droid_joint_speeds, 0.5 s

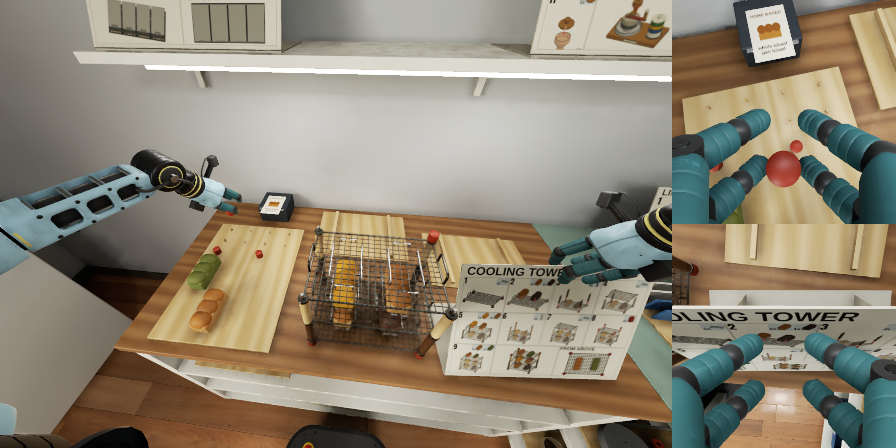R joints 126 92 -112 116 -90 90 -71, 424 -410 1163, 24 2 -97, 9 -100 0, 26, tips 18 -21 131, 19 21 131, -19 21 131, -19 -22 131. L joints 94 70 -97 92 -96 52 -78, 610 366 1107, 56 -13 -82, -23 -97 0, 17, tips 18 17 131, 19 -17 131, -19 -18 131, -19 18 131. Torso joints 813. Base. Head 6 44. Camera 135 9 1518, 72 8 -69, 10 -99 0

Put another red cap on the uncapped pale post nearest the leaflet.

[0.00, 0.00, 0.00, 0.00, 0.00, 0.00, 0.00, 0.77, 0.000, 0.000, 0.000, 0.000, 0.000, 0.000, 0.000, 0.000, 0.000, 0.000, 0.000, 0.000, 0.05, -0.14, 0.07, 0.52, -0.23, 0.15, 0.49, 0.85, 0.000, 0.000, 0.000, 0.000, 0.000, 0.000, 0.000, 0.004, -0.002, 0.000, -0.002, 0.000, 0.000, 0.000, 0.000, 0.000, 0.00, 0.00]
